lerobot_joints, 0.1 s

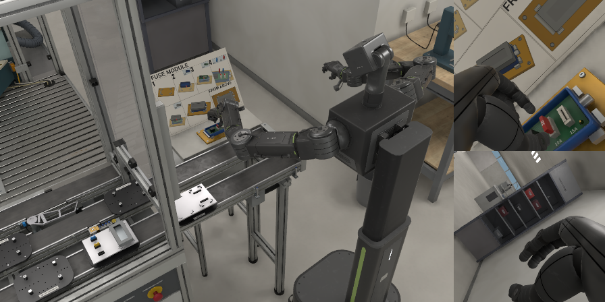R joints 60 75 -73 135 1 -71 73, 523 -297 189, 57 -28 -78, 81 3 58, 26, tips 13 20 104, 20 58 105, 5 59 105, -8 34 55, -18 33 50. L joints 68 33 -74 66 45 -50 36, 708 224 55, 12 6 -99, -99 8 -11, 15, tips 13 -20 104, 13 -59 106, 5 -37 61, -9 -34 55, -18 -33 49. Torso joints 860. Base. Camera -740 1160 1420, 62 -42 -67, -60 -80 -6
{"right_j1.pos": 59.6, "right_j2.pos": 74.7, "right_j3.pos": -73.0, "right_j4.pos": 134.9, "right_j5.pos": 1.0, "right_j6.pos": -71.3, "right_j7.pos": 73.5, "right_grip.pos": 33, "right_thumb_x.pos": 12.7, "right_thumb_y.pos": 19.8, "right_thumb_z.pos": 104.3, "right_index_x.pos": 19.6, "right_index_y.pos": 58.4, "right_index_z.pos": 105.4, "right_middle_x.pos": 5.5, "right_middle_y.pos": 59.0, "right_middle_z.pos": 105.3, "right_ring_x.pos": -8.4, "right_ring_y.pos": 33.5, "right_ring_z.pos": 55.5, "right_little_x.pos": -18.2, "right_little_y.pos": 33.2, "right_little_z.pos": 49.7, "left_j1.pos": 68.2, "left_j2.pos": 33.4, "left_j3.pos": -74.0, "left_j4.pos": 65.6, "left_j5.pos": 44.7, "left_j6.pos": -49.7, "left_j7.pos": 35.6, "left_grip.pos": 19, "left_thumb_x.pos": 12.9, "left_thumb_y.pos": -20.0, "left_thumb_z.pos": 104.0, "left_index_x.pos": 13.0, "left_index_y.pos": -58.9, "left_index_z.pos": 105.6, "left_middle_x.pos": 5.4, "left_middle_y.pos": -37.1, "left_middle_z.pos": 60.7, "left_ring_x.pos": -8.6, "left_ring_y.pos": -33.6, "left_ring_z.pos": 54.6, "left_little_x.pos": -18.3, "left_little_y.pos": -33.1, "left_little_z.pos": 48.5, "t1.pos": 860.5, "forward.pos": 0.0, "left.pos": 0.0, "turn_left.pos": 0.0}

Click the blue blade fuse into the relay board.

{"right_j1.pos": 59.6, "right_j2.pos": 74.7, "right_j3.pos": -73.0, "right_j4.pos": 135.0, "right_j5.pos": 1.0, "right_j6.pos": -71.3, "right_j7.pos": 73.5, "right_grip.pos": 33, "right_thumb_x.pos": 12.6, "right_thumb_y.pos": 19.7, "right_thumb_z.pos": 104.3, "right_index_x.pos": 19.6, "right_index_y.pos": 58.3, "right_index_z.pos": 105.4, "right_middle_x.pos": 5.5, "right_middle_y.pos": 58.9, "right_middle_z.pos": 105.2, "right_ring_x.pos": -8.6, "right_ring_y.pos": 33.6, "right_ring_z.pos": 55.0, "right_little_x.pos": -17.7, "right_little_y.pos": 33.2, "right_little_z.pos": 48.9, "left_j1.pos": 70.4, "left_j2.pos": 37.7, "left_j3.pos": -72.7, "left_j4.pos": 74.3, "left_j5.pos": 46.0, "left_j6.pos": -54.0, "left_j7.pos": 35.0, "left_grip.pos": 19, "left_thumb_x.pos": 12.2, "left_thumb_y.pos": -19.2, "left_thumb_z.pos": 104.0, "left_index_x.pos": 12.9, "left_index_y.pos": -59.5, "left_index_z.pos": 105.6, "left_middle_x.pos": 5.4, "left_middle_y.pos": -37.1, "left_middle_z.pos": 61.4, "left_ring_x.pos": -8.6, "left_ring_y.pos": -33.6, "left_ring_z.pos": 55.4, "left_little_x.pos": -18.1, "left_little_y.pos": -33.1, "left_little_z.pos": 49.2, "t1.pos": 860.5, "forward.pos": 0.0, "left.pos": -0.1, "turn_left.pos": 0.0}
